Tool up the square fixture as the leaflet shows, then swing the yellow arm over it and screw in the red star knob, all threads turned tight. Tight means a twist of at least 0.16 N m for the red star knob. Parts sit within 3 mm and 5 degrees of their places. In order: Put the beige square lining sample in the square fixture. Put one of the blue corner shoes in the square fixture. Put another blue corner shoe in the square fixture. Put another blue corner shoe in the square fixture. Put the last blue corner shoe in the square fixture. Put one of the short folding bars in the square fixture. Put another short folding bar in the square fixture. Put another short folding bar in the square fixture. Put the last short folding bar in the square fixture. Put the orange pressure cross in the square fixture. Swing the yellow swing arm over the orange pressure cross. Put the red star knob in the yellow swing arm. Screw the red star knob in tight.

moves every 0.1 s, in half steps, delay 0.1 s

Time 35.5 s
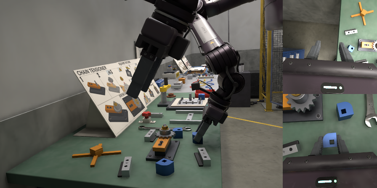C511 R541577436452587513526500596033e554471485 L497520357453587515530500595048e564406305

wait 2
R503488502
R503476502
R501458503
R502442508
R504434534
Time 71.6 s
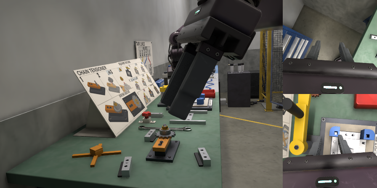C511 R543556570496587549600502504040e601444544 L509520321450587497493500600048e590406296

R437494412496438507500
R439498411495438504500
R442500411499438497500e493500501
R444500412503438495496
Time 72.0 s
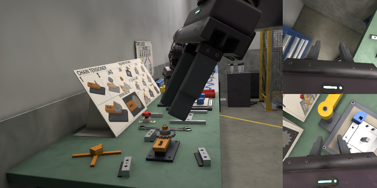C511 R531555553476587542590503544038e602442543 L509520321450587497493500600048e590406296

R444498412506440497500
R445498410507440499500
R443500409505440503500
R446502413502440505500
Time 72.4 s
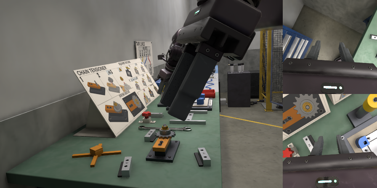C511 R518555533460586531560499580034e594443545 L508520321450587497493500600048e590406296

R455518425500448504500
R465534439500460504497
R479542463501476503497
R493542484499488502497
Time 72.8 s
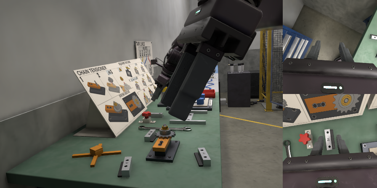C511 R510562519450585518533499594034e585447546 L509520321450587497493500600048e590406296

R498532495499496502497
R503520499
R504508500500500500500
hold
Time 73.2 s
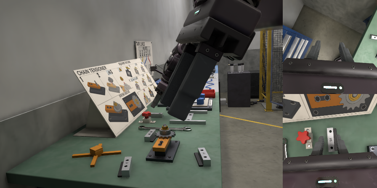C511 R509567519449585517531500595031e581450545 L509520321450587497493500600048e590406296

hold
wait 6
R502500501
hold
hold
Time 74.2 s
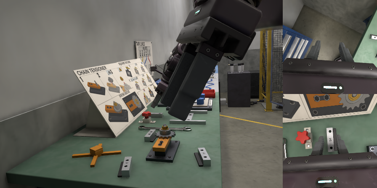C511 R509567519449585517531500595031e581450545 L509520321450587497493500600048e590406296

R503498499
hold
R503504499
R503514499
R500524500
R500530500
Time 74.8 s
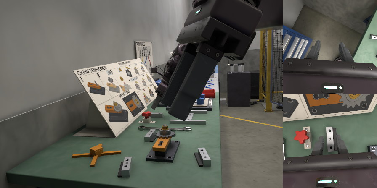C511 R509571519449585517531500595031e579452545 L509520321450587497493500600048e590406296

R503532499
R503530499
R501520498
R503512499
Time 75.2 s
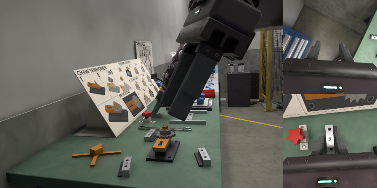C511 R509577519449585517531500595031e574455544 L508520321450587497493500600048e590406296

hold
hold
hold
R500498500500500500477
hold
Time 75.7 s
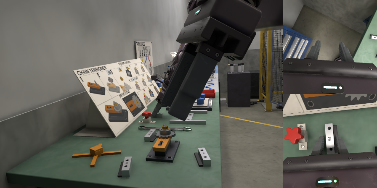C511 R509577519449585517531500595031e573456544 L509520321450587497493500600048e590406296

hold
hold
hold
hold
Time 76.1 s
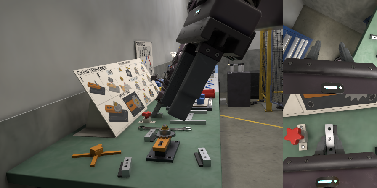C511 R509577519450585517531500595019e573456544 L509520321450587497493500600048e590406296

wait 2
R503490499
R503476499
R503454502
R511438504500506500500
R534432521500522500500e563462505
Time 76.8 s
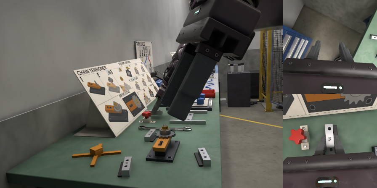C511 R509570520450585517532500595019e580450545 L508520321450587497493500600048e590406296

R557436538500538500500e573462500
R578452550499552497500e569468495
R587472557498560495500
R591484559496560495500
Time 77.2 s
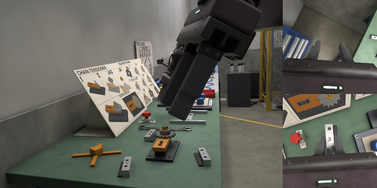C511 R525558530461586533565500576019e596443545 L509520321450587497493500600048e590406296

R590488557492560498500
R592488558493562501500e554480484
R593486556496562503500e555488483
R594486557503562504500e548492483
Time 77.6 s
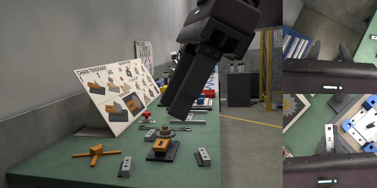C511 R545555543479588543592503538019e608438541 L508520321450587497493500600048e590406296

R593486559508562502500e535498487
R593488556508562498500e525508491
R590490552506560494500e513512498
R578508545504552493500e498518503
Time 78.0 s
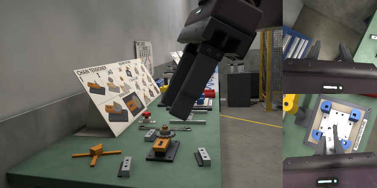C511 R563553554499586552600502498019e615438538 L509520321450587497493500600048e590406296

R562528537502542497500
R538540521501526498500
R518542508500512500500
R506530501
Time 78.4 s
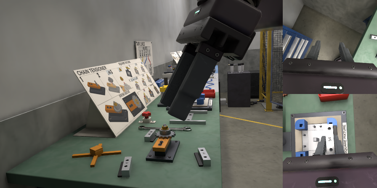C511 R574560561515585551596500471019e610442541 L509520321450587497493500600048e590406296

R503518499
hold
R503500499
hold
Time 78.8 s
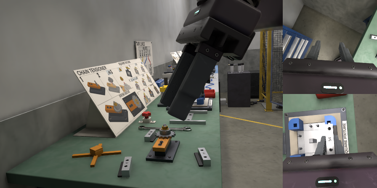C511 R575563561516585551596500470019e608443542 L509520321450587497493500600048e590406296

hold
R501504498501500498500
R501508498503502499500
R500512500
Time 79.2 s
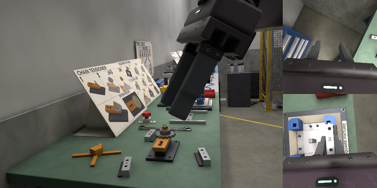C511 R575564561516584551595500470019e606443542 L509520321450587497493500600048e590406296

R500516500500500500500
R501518498e472506510
R503518499e468502508
R503518499e467500507
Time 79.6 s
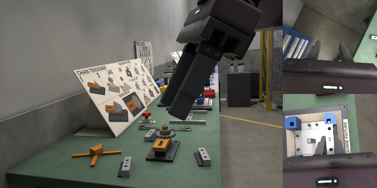C511 R574569561516584551595500470019e601444544 L509520321450587497493500600048e590406296

R503518499e469504506
R501516498e472506505
R501512498e476506505
R503506499
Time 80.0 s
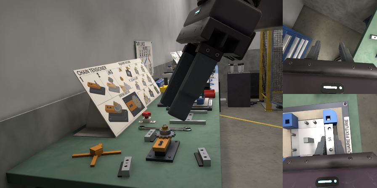C511 R574572561516584551595500470019e595445545 L509520321450587497493500600048e590406296

hold
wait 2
R503502499500500500510
R503502499500500500507
hold
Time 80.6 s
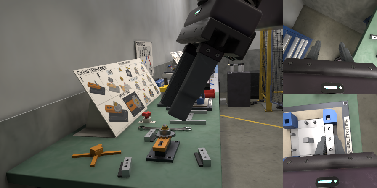C511 R574572561516584551595500470019e595445545 L509520321450587497493500600048e590406296

hold
R502502501
hold
R501492498
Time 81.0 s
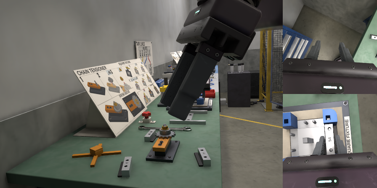C511 R574573561516584551595500470026e594445545 L509520321450587497493500600048e590406296

R501482498
R502466497e521480496
R501444494e535466490
R489436475496498503500
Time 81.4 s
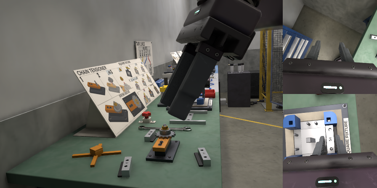C511 R574565560516584551595500470026e600441544 L508520321450587497493500600048e590406296

R470440447493496505500
R457456421492494510500
R446480408490492517500
R438496402486490524500e502510501
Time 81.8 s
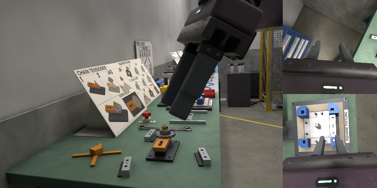C511 R565556544507588546596506474026e604438542 L509520321450587497493500600048e590406296

R439500400486488529500
R442500399486488533503
R444500398484488532500
R444500398484488530500
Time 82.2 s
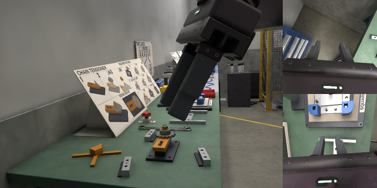C511 R550556519479592534594528482029e603439543 L509520321450587497493500600048e590406296

R444500398485488524500e462524511
R444500398483490518500
R444498398482490515500
R448500396480490512500
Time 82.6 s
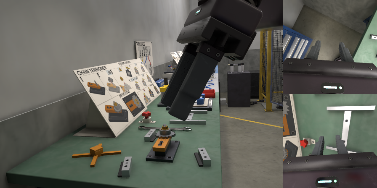C511 R539556500466591523591538484029e591446545 L509520321450587497493500600048e590406296

R451500395479490509500
R454498397479490509500
R457498396478490506500
R463500393480490503500
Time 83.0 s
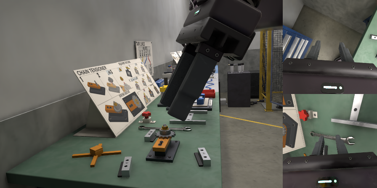C511 R527556473459591503590541485029e570455544 L509520321450587497493500600048e590406296

R469498391481490501500e391538465
R476498391480490498500e395532451
R486500389482490495500e397536438
R500502393489492487500e392544419
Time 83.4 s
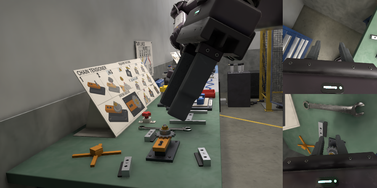C511 R522556451461591489592537486029e547464533 L508520321450587497493500600048e590406296

R513500402498494478500e387544399
R521500409506496473500e391536378
R533502408511496467500e401524356
R543500405518496464500e408498337
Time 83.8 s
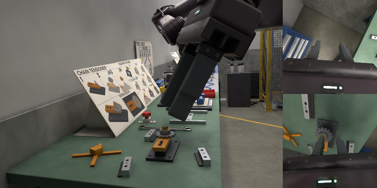C511 R526557430481598490598518491029e523472507 L508520320450587497493500600048e590406296

R548498405520496468500e424472328
R550502409516496475503e450460339
R544520421508498486500e476472375
R534536439501498494500e492486407
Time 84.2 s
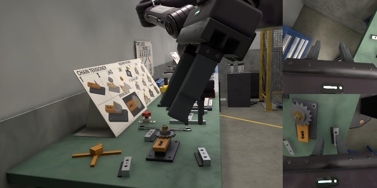C511 R537560408500600502600500494029e512465473 L509521320450587497493500600048e590406296

R519542465e500504450
R508542486e504518480
R504534497497498501500
R503520499
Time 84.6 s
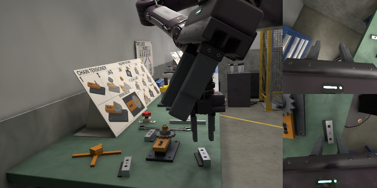C511 R539568404500600501600500495032e512468465 L509520320450587497493500600048e590406296

R502508501
hold
hold
hold
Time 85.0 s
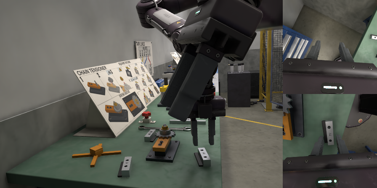C511 R539569404500600501600500496032e513469465 L509520320450587497493500600048e590406296

hold
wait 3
R501506503
R501514503
R503522502498502499500
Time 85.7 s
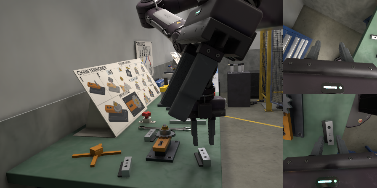C511 R538570404500600501600500496032e513470465 L509520320450587497493500600048e590406296

R503530502
R501532503
R502528501
R502520501
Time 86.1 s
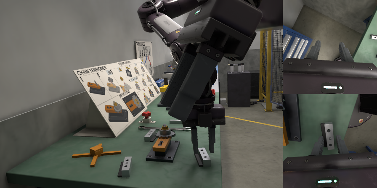C511 R539577404501600500600499495032e514473465 L509520320450587497493500600048e590406296

R502512501
hold
hold
R501500503499500502475
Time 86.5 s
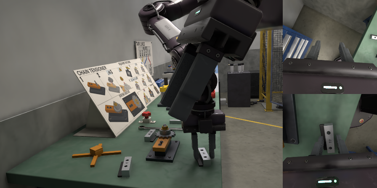C511 R539579404501600500600499495032e514474465 L509520320450587497493500600048e590406296

hold
hold
hold
hold
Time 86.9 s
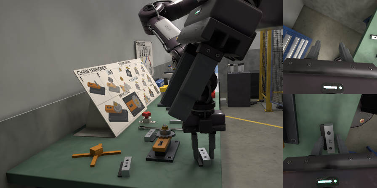C511 R538579404500600500600500495021e514475465 L509520320450587497493500600048e590406296

hold
hold
hold
R502488501
R502476501
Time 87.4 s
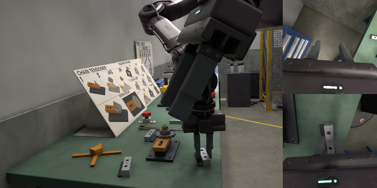C511 R538578404500600500600500495019e514474465 L509520320450587497493500600048e590406296

R501456503
R499438506e487460507
R492422518
R484414532
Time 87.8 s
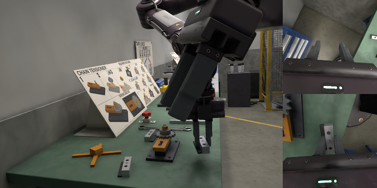C511 R537563407500600499600500495019e512466468 L509520320450587497493500600048e590406296

R471426552495502504500
R458444571490504510500
R447464583485504519500
R443480587483504527500
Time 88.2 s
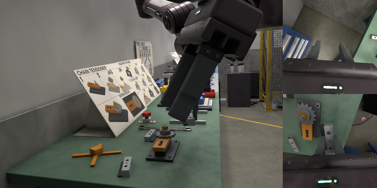C511 R526552422489599490599511492019e513457491 L508520320450587497493500600048e590406296

R446490589483504534500e554478630
R451494592489506537500
R462496598498506533500
R473496602503508527500
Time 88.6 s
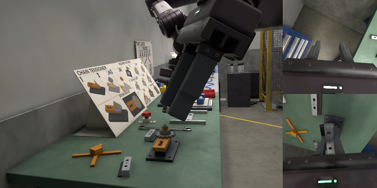C511 R517551440466593485594532487019e527453519 L509520320450587497493500600048e590406296

R485496606508508518500e613510601
R493498611516508509500e612516583
R504500612517508503500e605500563
R512500610518508501500e603494553
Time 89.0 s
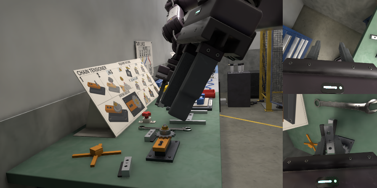C511 R515551464458591496590541485019e552454538 L509520321450587497493500600048e590406296

R518500608519508499500
R525500608517508498500
R529500608517510498500
R533498605518510496500
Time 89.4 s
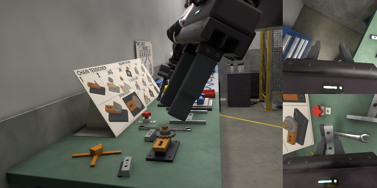C511 R520551489459591511589542485019e577452545 L509520321450587497493500600048e590406296

R534498604517508494500
R534500604516508493500
R536500604516508493500e584486492
R534498604514508492500e574488486
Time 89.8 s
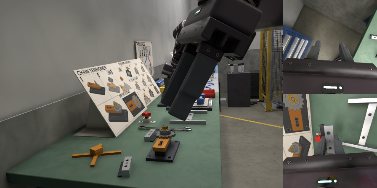C511 R528551515466590526591538484019e597448545 L509520321450587497493500600048e590406296

R538498601509508489500e562486487
R540500600504508484500e550488484
R540502597494506478500e537496491
R539502595482506474500e524498490
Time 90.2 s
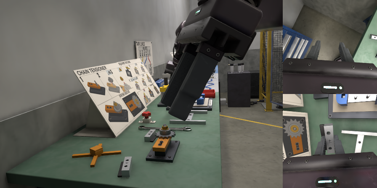C511 R536551537481595526595525479019e609445541 L509520321450587497493500600048e590406296

R543502592473506474500
R544500590470506476500
R543500588471506482500
R538504585476504486500
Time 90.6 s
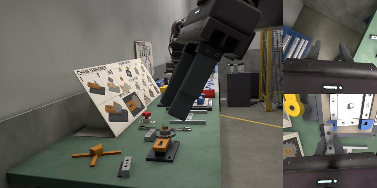C511 R544552555496600507596505472019e610445541 L509520321450587497493500600048e590406296

R531520572486504492500e472508510
R523536554e473512508
R515544531500502500500e476512507
R509542512
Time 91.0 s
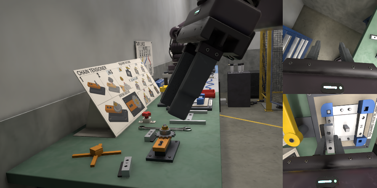C511 R549561568500600500595500470019e604446543 L509520321450587497493500600048e590406296

R503528504
R503516499
R502506497
R504500497
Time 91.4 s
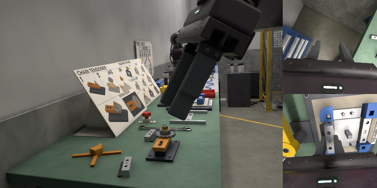C511 R549564568500600500595500470019e602447544 L509520321450587497493500600048e590406296

R503498499
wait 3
R502498497
R501496494
hold
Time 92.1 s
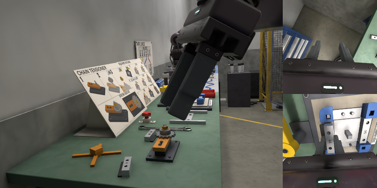C511 R549564568500600500595500470019e602447544 L509520321450587497493500600048e590406296

R502498497
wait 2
R503502499
R503506502
R503512502
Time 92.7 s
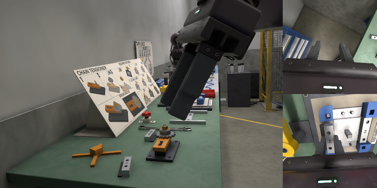C511 R550565568500600500595500470019e601447544 L509520321450587497493500600048e590406296

R503516499
R503518499
R503518499
R501518498
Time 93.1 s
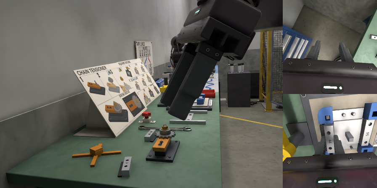C511 R550570568500600500595500470019e598448544 L509520321450587497493500600048e590406296

R501518498
R503516499
R501512498
hold
